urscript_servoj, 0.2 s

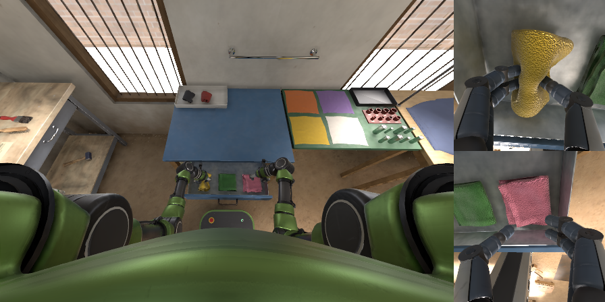R joints 13 -13 95 44 -93 76, 365 -194 787, 0 9 -100, -1 -100 -9, 46, tips 0 -32 146, 12 31 146, -12 31 146. L joints 2 -6 73 41 -74 73, 379 164 691, 0 2 -100, -1 -100 -2, 21, tips 0 19 144, 12 -19 145, -12 -19 146. Torso joints 719. Base. Head 0 63. Camera 95 0 1705, 45 0 -89, 0 -100 0
servoj([0.2217, -0.2187, 1.6529, 0.7695, -1.6194, 1.3250]) # right
rq_move(162) # right
set_thumb([0.000, -0.032, 0.146]) # right
set_index([0.012, 0.031, 0.146]) # right
set_middle([-0.012, 0.031, 0.146]) # right
servoj([0.0299, -0.1051, 1.2757, 0.7105, -1.2872, 1.2811]) # left
rq_move(212) # left
set_thumb([0.000, 0.019, 0.144]) # left
set_index([0.012, -0.019, 0.145]) # left
set_middle([-0.012, -0.019, 0.146]) # left
set_torso([0.719])
set_base([0.000, 0.000, 0.0000])
set_head([0.0007, 1.1007])

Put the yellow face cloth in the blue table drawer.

set_index([0.012, 0.031, 0.147]) # right
set_middle([-0.012, 0.031, 0.147]) # right
servoj([0.0239, -0.0928, 1.2345, 0.7163, -1.2611, 1.2663]) # left
rq_move(242) # left
set_thumb([0.000, 0.016, 0.143]) # left
set_index([0.012, -0.016, 0.145]) # left
set_middle([-0.012, -0.016, 0.145]) # left
set_base([0.000, 0.000, 0.0001])
set_head([0.0025, 1.1003])
